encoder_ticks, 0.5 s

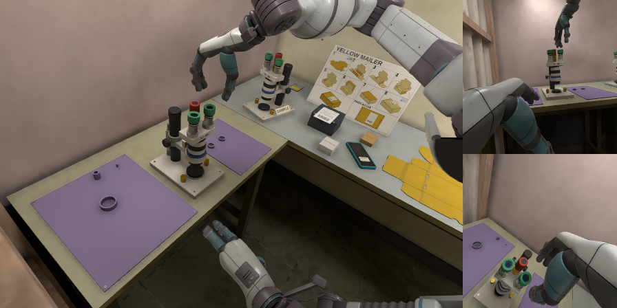R joints 133 61 -94 127 64 -83 77, 661 -220 304, 1 0 -100, 99 -16 1, 59, tips 21 19 153, 34 98 155, 10 98 154. L joints 1 12 -12 141 28 -42 9, 459 18 30, 32 -60 -73, -89 9 -46, 119, tips 21 14 152, 30 -130 154, 6 -130 154. Torso joints 420. Base. Camera 402 366 636, 22 -72 -65, -91 -39 13
3560,2742,981,3496,2779,1101,2924,59,21,19,153,34,98,155,10,98,154,2057,2188,1916,3653,2372,1567,2156,119,21,14,152,30,-130,154,6,-130,154,420,0,0,2048

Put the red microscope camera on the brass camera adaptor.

3581,2965,988,3547,2909,1249,2555,71,21,12,153,34,104,155,9,104,154,2056,2187,1916,3653,2371,1567,2155,119,21,13,152,30,-130,154,6,-130,154,420,0,0,2048
